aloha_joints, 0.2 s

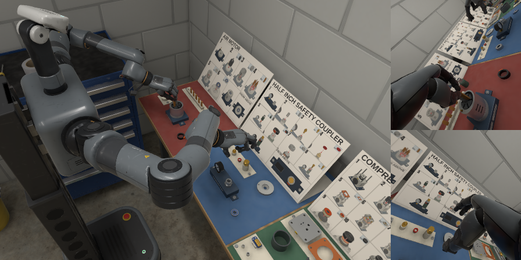R joints 82 94 -91 126 -146 58 -88, 555 -286 998, 33 -8 -94, 90 -26 34, 78, tips 17 -1 123, 28 94 125, 6 94 125, -13 40 67. L joints 34 87 -47 127 -138 27 -150, 505 156 950, 40 -4 -92, -69 64 -33, 0, tips 19 -45 121, 25 -59 122, 6 -44 75, -13 -40 67. Torso joints 672. Base. Camera 28 -845 1861, 36 60 -71, 86 -52 0
[0.592, 1.513, -0.827, 2.208, -2.401, 0.465, -2.619, 0.00, 0.019, -0.045, 0.121, 0.025, -0.059, 0.122, 0.006, -0.044, 0.075, -0.013, -0.040, 0.067, 1.437, 1.644, -1.580, 2.206, -2.552, 1.005, -1.530, 0.81, 0.017, -0.001, 0.123, 0.028, 0.094, 0.125, 0.006, 0.094, 0.125, -0.013, 0.040, 0.067, 0.672, 0.000, 0.000, 0.000]

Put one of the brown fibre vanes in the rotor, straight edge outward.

[0.590, 1.509, -0.828, 2.205, -2.404, 0.465, -2.618, 0.00, 0.022, -0.055, 0.117, 0.024, -0.052, 0.120, 0.006, -0.044, 0.075, -0.013, -0.040, 0.066, 1.437, 1.644, -1.580, 2.207, -2.552, 1.006, -1.530, 0.81, 0.017, -0.001, 0.123, 0.028, 0.094, 0.125, 0.006, 0.094, 0.125, -0.013, 0.040, 0.067, 0.672, 0.000, 0.000, 0.000]
